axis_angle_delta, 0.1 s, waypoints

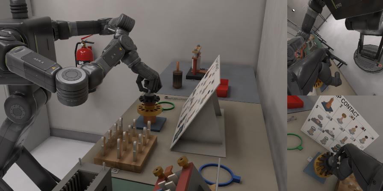R 524 -95 1041, 0 0 -100, 98 -18 -1, 2, tips 17 34 106, 18 58 108, 6 44 64, -9 41 57, -21 41 52. L 341 79 1102, 0 0 -100, 51 86 0, 29, tips 16 -16 107, 16 -78 108, 6 -43 74, -10 -40 66, -21 -39 59. Base. Camera 554 -1135 1430, -5 93 -36, 100 5 -1

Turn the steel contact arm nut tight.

right position: 0.0 0.2 -0.1; rotation: -0.03 -0.02 -1.00 14.5; gripper: 0.0; thumb: 0.0 0.1 0.0; index: 0.0 0.1 0.0; middle: 0.0 0.0 0.1; ring: 0.0 -0.1 0.1; little: 0.0 0.0 0.0
left position: 0.0 0.0 0.0; rotation: -0.71 0.52 0.47 0.7; gripper: 3.0; thumb: 0.0 0.0 0.0; index: 0.0 0.0 0.0; middle: 0.0 0.0 -0.1; ring: 0.0 0.0 0.0; little: 0.0 0.0 0.0
base: 0.0 0.0 0.0
